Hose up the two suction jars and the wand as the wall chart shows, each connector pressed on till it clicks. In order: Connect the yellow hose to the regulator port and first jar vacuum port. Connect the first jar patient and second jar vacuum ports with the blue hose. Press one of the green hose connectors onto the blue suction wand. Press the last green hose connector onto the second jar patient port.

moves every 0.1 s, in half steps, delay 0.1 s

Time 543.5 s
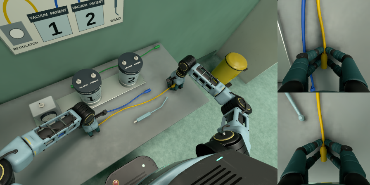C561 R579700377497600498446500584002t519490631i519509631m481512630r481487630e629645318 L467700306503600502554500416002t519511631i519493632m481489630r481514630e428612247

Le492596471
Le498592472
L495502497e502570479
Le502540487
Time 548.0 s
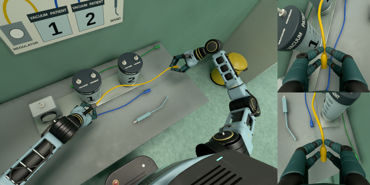C561 R569663387438579503467470589002t519490631i519508631m481512630r481487630e634638317 L464671319514574566570539441002t519511631i519493632m481489630r481514630e419628218

R389416502494526564500 L440434525565466475500
R378424493492528563500 L435442521561464473500
R369430484490530563500 L433448517558462469500
R359438473490530560500 L433456513555458467500
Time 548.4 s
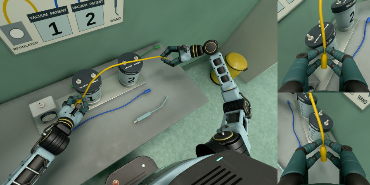C561 R550649388416553512491466594002t519490631i519508631m481512630r481487630e630645317 L454659324508545589585544471002t519511631i519493632m481489630r481514630e419630206

R353446463486532558500e463560485 L433462508553456467500
R347456453484534557500 L434468502550454465500
R345466443482536556500 L434474498548452464500
R344474431481536555500 L437480492544450462500e545598491
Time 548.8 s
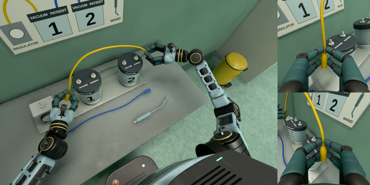C561 R526640383407527525519475595002t519490631i519508631m481512630r481487630e624654316 L443653326491518598595531503002t519511631i519493632m481489630r481514630e422638200

R347480422480534553500e402590468 L440488490540450462500e560614497
R347486413483528547500e365606451 L441496483532454465500e565608495
R349488409485522537500i500450437 L443502480524462470500t500457463e564590494
R351492410490516524500 L445506481514474480500e548562489
